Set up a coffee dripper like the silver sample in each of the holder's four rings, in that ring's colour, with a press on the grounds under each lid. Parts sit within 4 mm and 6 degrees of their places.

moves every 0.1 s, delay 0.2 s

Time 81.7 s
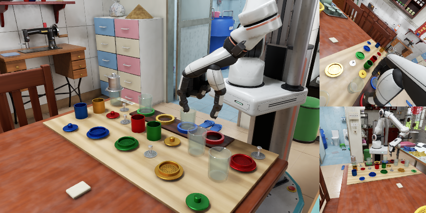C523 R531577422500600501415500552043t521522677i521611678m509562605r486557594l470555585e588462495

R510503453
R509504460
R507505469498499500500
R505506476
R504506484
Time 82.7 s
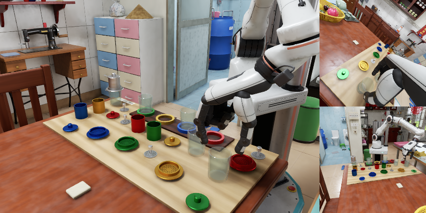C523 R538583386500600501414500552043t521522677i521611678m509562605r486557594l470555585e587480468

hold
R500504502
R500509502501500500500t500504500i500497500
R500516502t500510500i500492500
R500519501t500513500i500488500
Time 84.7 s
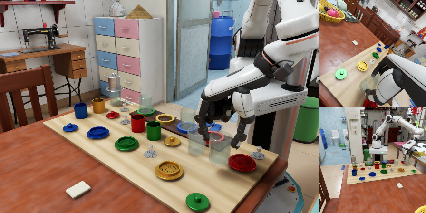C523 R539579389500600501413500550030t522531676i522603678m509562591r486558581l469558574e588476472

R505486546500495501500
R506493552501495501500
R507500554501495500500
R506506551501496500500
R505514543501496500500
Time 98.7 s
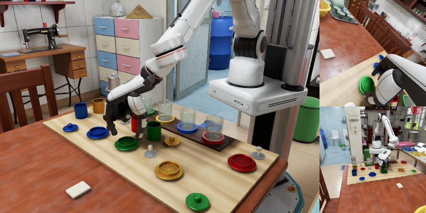C523 R474597427500600500406500533040t521524677i521609678m509562605r486557594l470556585e563474486

R500503502
R499507502501500499500
R499512502
R500513501t500503500i500497500
R501509502t500509500i500492500
R501503501t500502500i500499500
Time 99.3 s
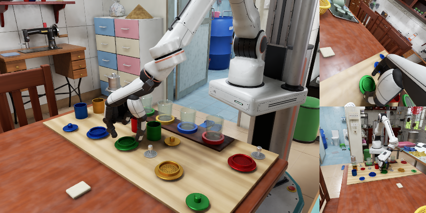C523 R474601427501600501406501533040t521524677i521609678m509562605r486557594l470556585e561476485

Rt500505499i500496499m500500499r500500499l500500498
Rt501508499i501493499m500500496r500500496l500500496
Rt501510499i501490499m500500495l501500496
Rm500500495r500500496l501501496
Rt500510499i501490499m500500495r500500496l501501496
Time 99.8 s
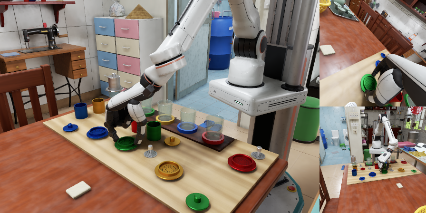C523 R474603427501600501406500533033t522529676i522604678m509562602r486557591l470556582e561477484

Rm500500496r500500496
R500499501t500511498m500500496r500501496l500501497
Rm500500496r500501496l500501497
R501497501
R501494502m500500496r499501496l500501497
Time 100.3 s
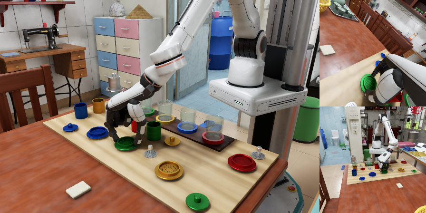C523 R474603427501600501406500533032t521529677i521604678m509562595r486557585l470557577e561477484

R501489502
R501479505t501509499i501489498m500501497r499502497l500501497
R502471510
R504468520m500502498r500502499l500501499
R507470531500500500500
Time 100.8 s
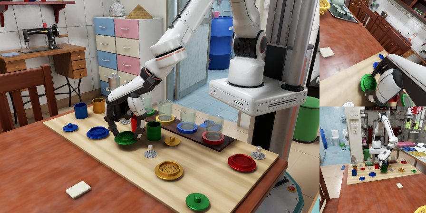C523 R474596428501600501406500533032t521530676i521604678m509562590r486559580l469559573e562475486

R509474541
R510480548
R511484552
R511487553500500500500
R511489554
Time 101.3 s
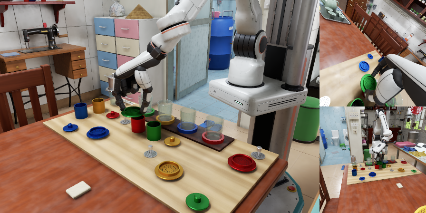C523 R479583448500600500406500533033t522529677i521603678m509564589r486560580l469560572e572463502

R511490552
R510492546
R509494541501501500500
R507497533
R506499525
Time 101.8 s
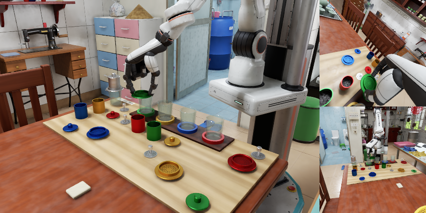C523 R485578475500600499406500533033t522529677i521603678m509564589r486560580l469560572e586456520

R504503517
R502505512
R501505506
R501504503
hold
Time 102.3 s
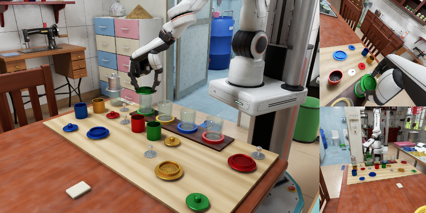C523 R487578486500600500406500533033t522529677i521603678m509564589r486560580l469560572e592455525

R500501500
R500500500
hold
hold
R499502501501500500500
R499504500502500499500t500508499i501493499r500501499
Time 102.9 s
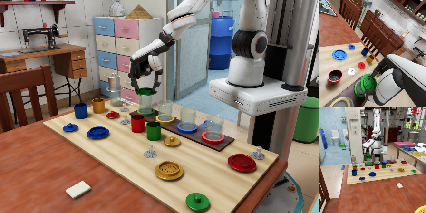C523 R487580486500600500406500534033t522529677i521603678m509564589r486560580l469560572e591455525

R499506500t500503500i500498500
R500506500t500499500i500501500r500499500
R500505501t500499500i500501500r500499500
R500503501t500498500i500502500
Rt500498500i500502500
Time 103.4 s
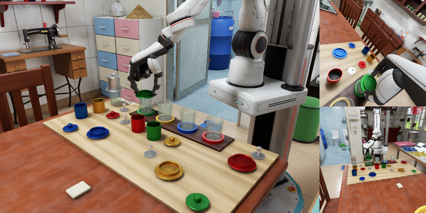C523 R487583486501600502406500534035t521528677i521605678m509564589r486560580l469560572e589455523

Rt500495500i500504500m500499503r500500502l500499502
Rt500496500m500499508r500499505l500500504
Rm500497511l500498505
R501498500m500498510r500498509l501497508
R501492500m500500508
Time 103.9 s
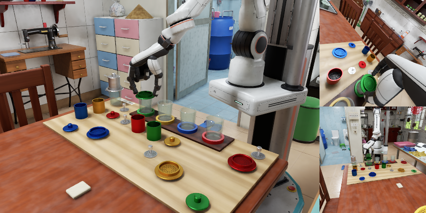C523 R487583486501600502406500534041t521523677i521609678m509563594r486559583l468559575e588455523

R500486500t500501500m500501505r500499506l501500504
R496483496r500500503l501500502
R490485490m500500502r500500503l501500502
R480493480
R472503471l500499501
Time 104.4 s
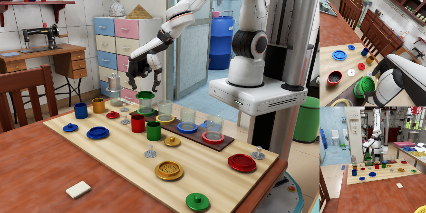C523 R485577485501600502406500534041t521524677i521609678m509562604r486557592l469556583e590455524

R468510467499500500500l500499501
R467514465
R466515464
R466516464
R468516466499500502500
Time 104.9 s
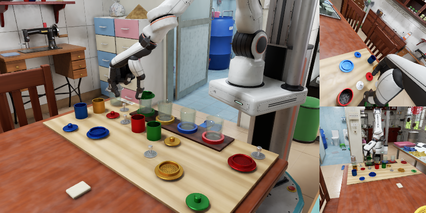C523 R469581468502600502406501534041t521524677i521609678m509562606r486557594l469555585e575459513

R470516468498500502500
R473514473
R478513478
R483512482
R488511487
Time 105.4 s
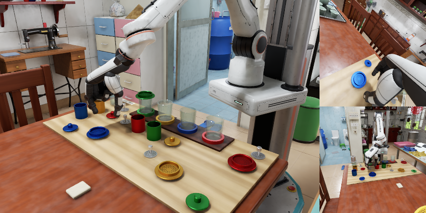C523 R452590451502600501406501534041t521524677i521609678m509562606r486557594l470555585e557471498

R492509493
R495508496
R498505499
R500503500
R501501501499500501500
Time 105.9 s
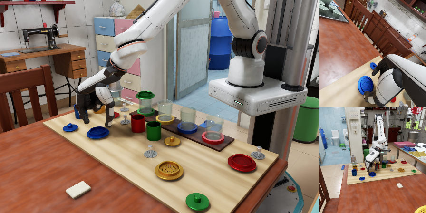C523 R447597445501600501406501534041t521524677i521609678m509562606r486557594l470555585e551478493

hold
R500499501
hold
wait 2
R500503501
R500508501501500499500
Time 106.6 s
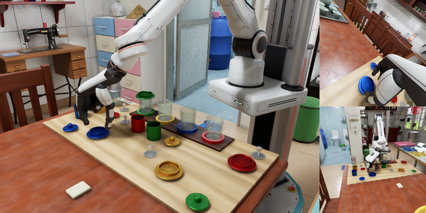C523 R447597445500600500406500534041t521524677i521609678m509562606r486557594l470555585e551478493

R500512502
R500513501t500504500i500497500
R500509501t500509500i500491500
R501504501t500502500i500498500
Rt500505499i500495499m500500498r500500499l501500499
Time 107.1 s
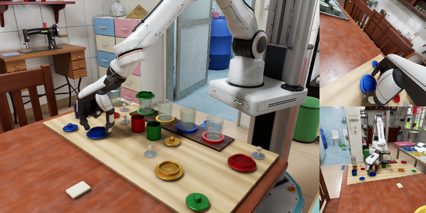C523 R447603446501600501406501534038t521526677i521608678m509562606r486557594l470555585e549481491

R501501501t500508498i501493498m500499495r500500496l501501496
Rt501510498i501491498
Ri501492499m500500495r500500496l501501496
Rt501510499i501491499m500500495r500500496l501501496
R500500501r500500496
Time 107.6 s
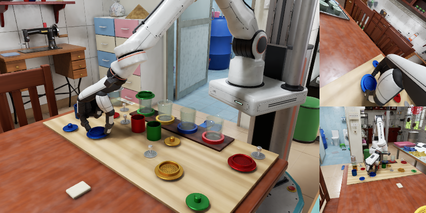C523 R447603446501600501406500534032t521529676i521604677m509561601r486557590l470556581e548481491

R500499501m500500496r499501496l500501497
R501498501m500500496r499501496l500501497
R501497501
R501494501m500500496r500501496l500501497
R501490501
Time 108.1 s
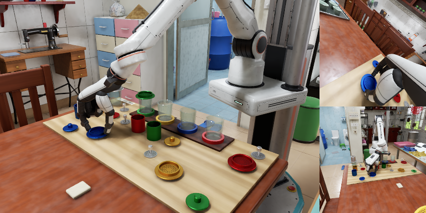C523 R447603446501600501406501534032t522530676i521604678m509561594r486558584l470558576e548481491

R505482501m500501497l500501497
R511475501m500502498r500502498
R520473502500501500500
R530475503500503500500
R540479504500504500500m500501499r499502499
